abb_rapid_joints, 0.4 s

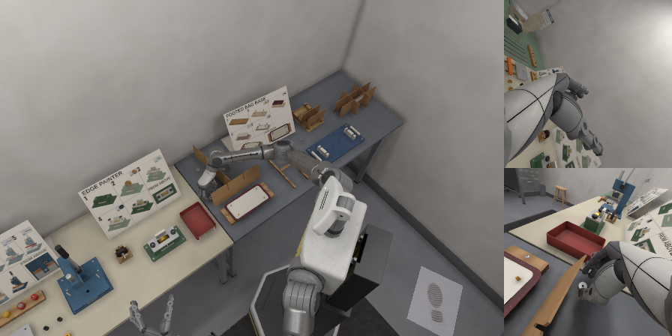R joints 46 40 -48 73 95 -63 -37, 658 -190 40, -25 12 -96, 42 91 0, 29, tips 15 28 134, 26 73 135, 7 74 136, -11 43 72. L joints -21 56 29 134 64 -18 103, 508 452 488, 57 -81 17, -82 -57 2, 104, tips 9 10 133, 25 -112 135, 7 -113 135, -11 -113 131. Torso joints 807. Base. Camera 146 596 1735, 19 -51 -84, -91 -41 4
T_ROB_R: MoveAbsJ [45.9,40.3,-48.3,73.5,95.2,-62.7,-37.0], vmax, fine, tool0;
T_ROB_R: g_MoveTo 29.5;
T_ROB_R: Set_thumb [14.8,27.9,134.1];
T_ROB_R: Set_index [25.9,73.5,135.4];
T_ROB_R: Set_middle [6.9,73.6,135.7];
T_ROB_R: Set_ring [-10.7,43.2,71.7];
T_ROB_L: MoveAbsJ [-20.7,56.2,29.2,134.2,64.3,-17.5,102.7], vmax, fine, tool0;
T_ROB_L: g_MoveTo 103.7;
T_ROB_L: Set_thumb [8.8,9.9,133.1];
T_ROB_L: Set_index [24.9,-112.5,134.8];
T_ROB_L: Set_middle [6.5,-112.5,135.3];
T_ROB_L: Set_ring [-11.4,-113.1,131.3];
Set_torso [806.8];
Set_base [0.0,0.0,0.0];

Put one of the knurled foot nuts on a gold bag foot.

T_ROB_R: MoveAbsJ [45.3,38.5,-48.4,70.2,95.0,-62.1,-39.7], vmax, fine, tool0;
T_ROB_R: g_MoveTo 29.1;
T_ROB_R: Set_thumb [14.7,27.1,134.7];
T_ROB_R: Set_index [25.9,73.3,135.6];
T_ROB_R: Set_middle [6.9,73.7,135.9];
T_ROB_R: Set_ring [-10.7,43.2,71.8];
Set_base [0.1,-0.1,0.0];
